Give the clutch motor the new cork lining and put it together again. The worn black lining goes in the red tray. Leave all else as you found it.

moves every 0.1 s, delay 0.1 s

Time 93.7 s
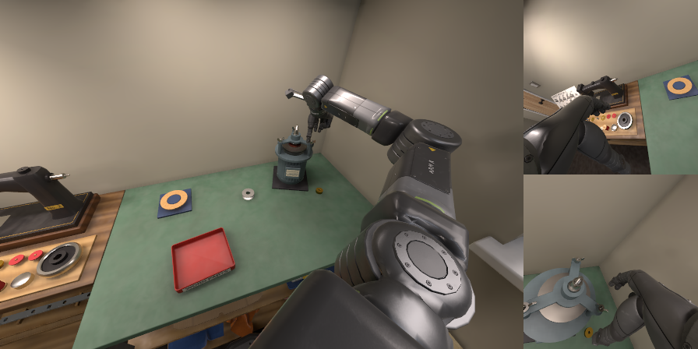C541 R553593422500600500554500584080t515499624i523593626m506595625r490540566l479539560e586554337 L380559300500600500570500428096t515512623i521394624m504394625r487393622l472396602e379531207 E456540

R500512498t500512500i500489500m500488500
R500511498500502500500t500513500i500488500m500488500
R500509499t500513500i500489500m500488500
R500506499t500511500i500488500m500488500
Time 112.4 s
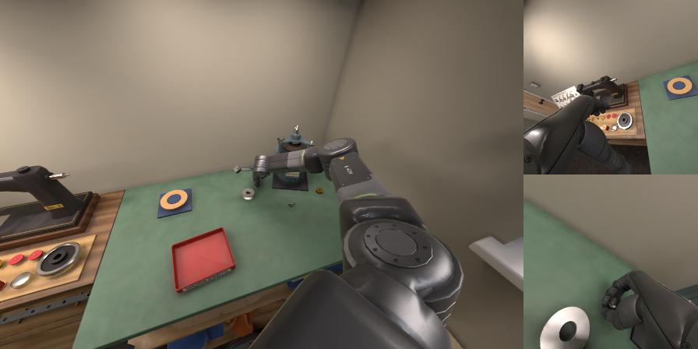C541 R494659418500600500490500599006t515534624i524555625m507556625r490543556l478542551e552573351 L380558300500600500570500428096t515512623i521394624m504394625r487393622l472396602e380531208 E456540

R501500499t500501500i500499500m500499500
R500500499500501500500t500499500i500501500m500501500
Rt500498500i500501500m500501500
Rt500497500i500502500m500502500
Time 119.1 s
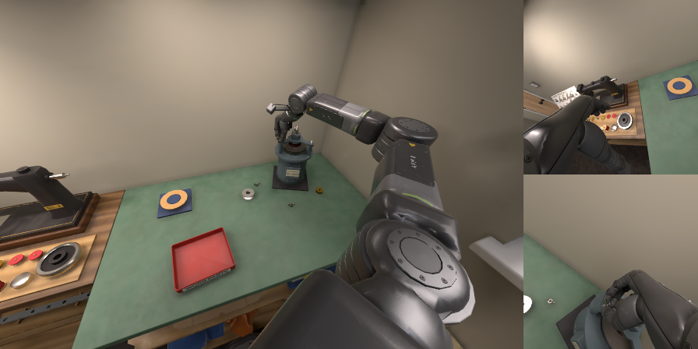C541 R520599425500600500467500594007t516534624i523557626m506555625r490540560l479539555e579555342 L380558300500600500570500428096t515512623i521394624m504394625r487393622l472396602e380531207 E456540

R500494498r500501497l500500498
R500493498
R500493498
R500493498r499501499l500501499
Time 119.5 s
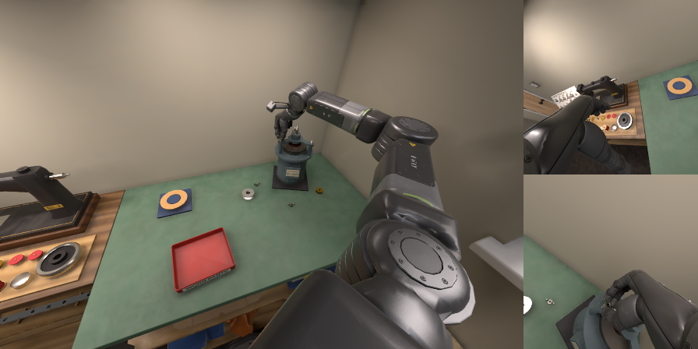C541 R520597425500600500467500594007t516534624i523557625m506555625r490540557l479539552e579554342 L380558300500600500570500428096t515512623i521394624m504394625r487393622l472396602e379531207 E456540

R500491498
R499484498e499494500 Le500500500
R499476497500501500500m500497499r500502499l500501499
R496475492500502500500
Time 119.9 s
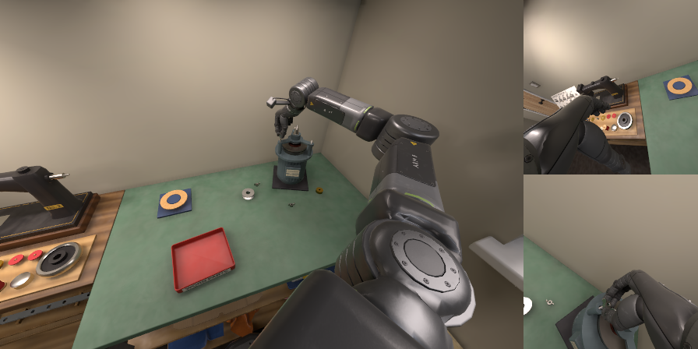C541 R520593425500600500467500594007t516534624i523557625m506555625r490541557l478540552e579553342 L380558300500600500570500428096t515512623i521394624m504394625r487393622l472396602e379531207 E456540

R493481485500503500500
R489496477500503500500
R487512472500504500500
R485529469500504500500
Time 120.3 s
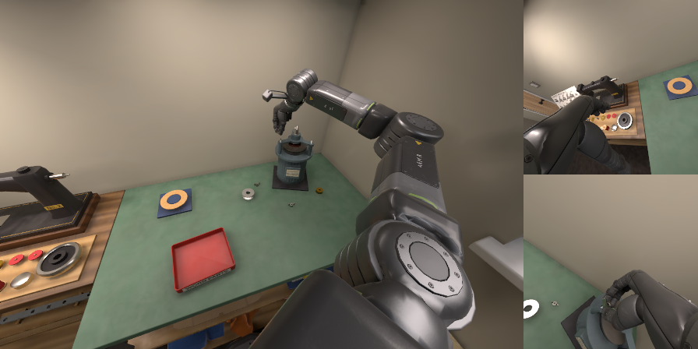C541 R516589417500600500471500596007t515534624i523557626m506556625r490543556l478541551e581553341 L380558300500600500570500428096t515512623i521394624m504394625r487393622l472396602e380531208 E456540

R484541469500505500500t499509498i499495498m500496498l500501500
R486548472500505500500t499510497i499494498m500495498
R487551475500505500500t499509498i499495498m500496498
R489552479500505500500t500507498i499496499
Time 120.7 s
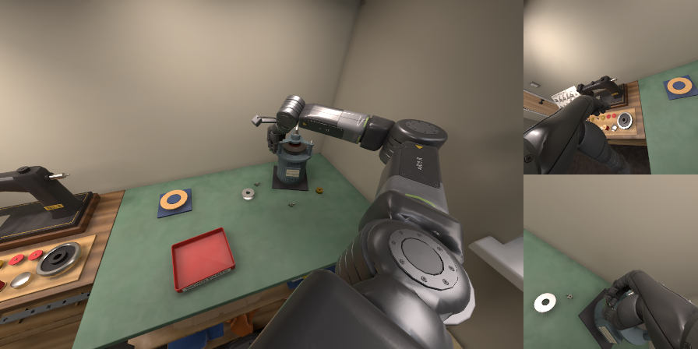C541 R511605408500600500477500597007t515535624i523557625m507556625r490543556l478542551e583555340 L380558300500600500570500428096t515512623i521394624m504394625r487393622l472396602e379531208 E456540

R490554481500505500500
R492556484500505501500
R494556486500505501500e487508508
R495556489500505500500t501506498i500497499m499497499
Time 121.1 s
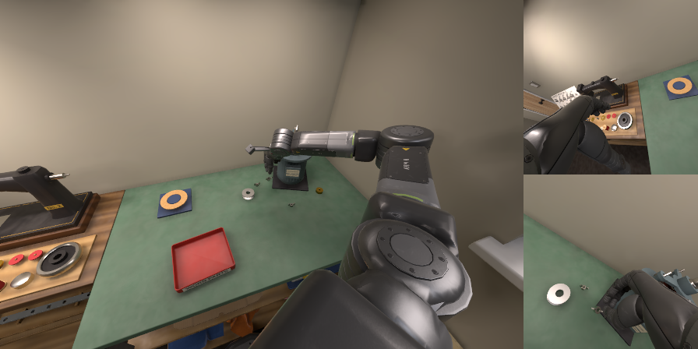C541 R507627401500600500484500599000t515540623i523554625m506552624r490543556l478542551e581558341 L380558300500600500570500428096t515512623i521394624m504394625r487393622l472396602e380531208 E456540

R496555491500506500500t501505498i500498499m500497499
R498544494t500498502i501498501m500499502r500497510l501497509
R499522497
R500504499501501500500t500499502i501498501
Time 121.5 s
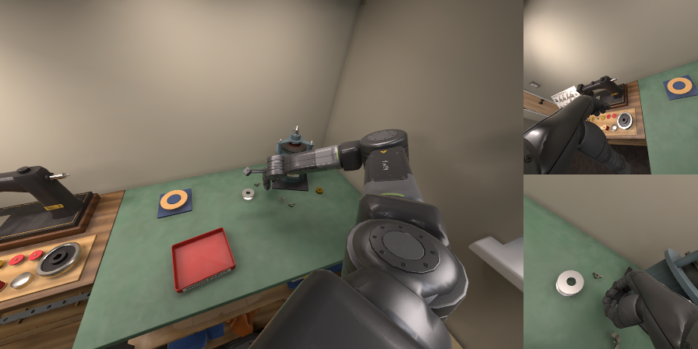C541 R506647398500600500490500599000t515540623i523553625m506551625r490541561l478540555e574563344 L380559300500600500570500428096t515512623i521394624m504394625r487393622l472396602e380531208 E456540

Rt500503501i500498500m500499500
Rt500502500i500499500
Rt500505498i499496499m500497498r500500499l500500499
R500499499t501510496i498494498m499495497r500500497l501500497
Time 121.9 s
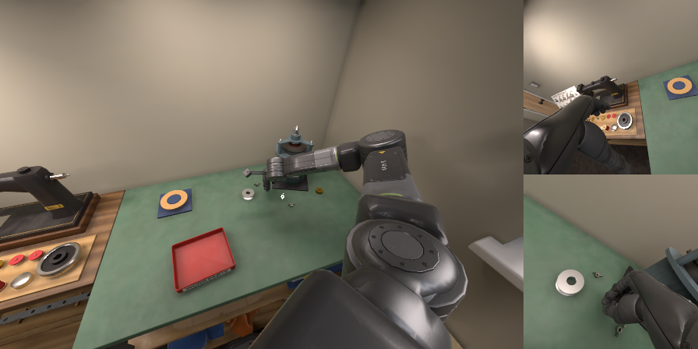C541 R506647398500600500491500600000t515541625i524551626m506551625r490540566l479539560e574563345 L380559300500600500570500428096t515512623i521394624m504394625r487393622l472396602e380531208 E456540

Rt501511496m499494497
Rt500503499i500498499m500498500r500500497l501501497
R500496499t501500500i500501500m501501501
R500491499500501500500t500488502i502513502m501514502r500500501l500500501
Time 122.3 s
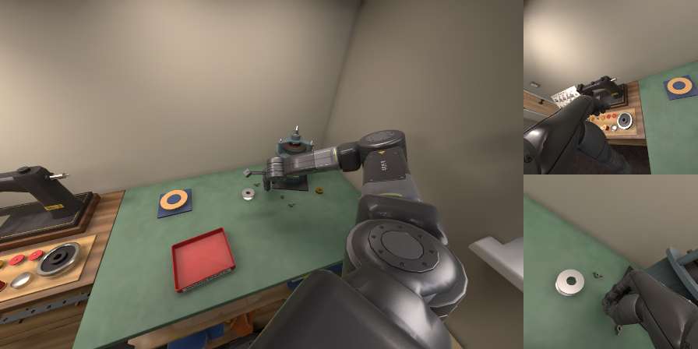C541 R506648398500600500491500600000t515542624i524550625m506550625r490540562l479540556e574564345 L380559300500600500570500428096t515512623i521394624m504394625r487393622l472396602e380531208 E456540

R500485499t500474501i502524502m501526501r500500502
R500481499500502500500t500470500i500531500m500528500
R500475500500503500500i499523498m499523499r500500502l500500502
R499463502500504500500r500500502
